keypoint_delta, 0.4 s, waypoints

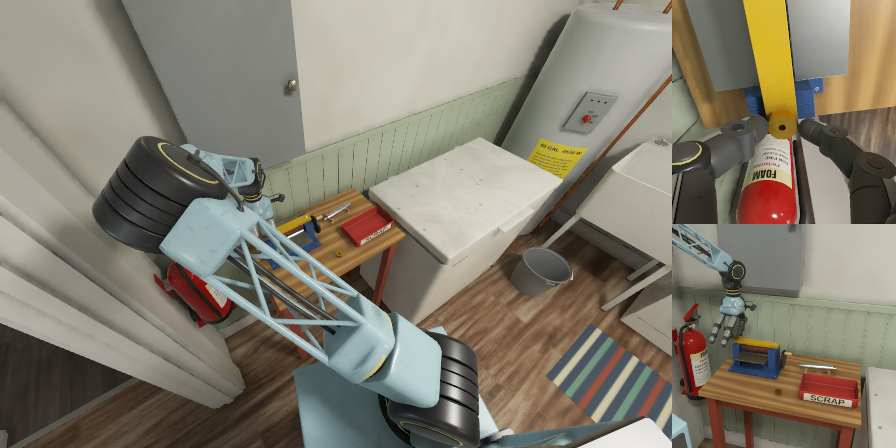R -272 756 635, -1 100 -1, 39 -1 -92, 28, tips 0 -27 176, 30 125 157, 0 24 179, -30 124 157. Camera 916, 0 75 67, 100 0 0

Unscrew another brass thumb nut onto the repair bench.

R500500500508500482492500518t500512496i500493506m500483494r500493506
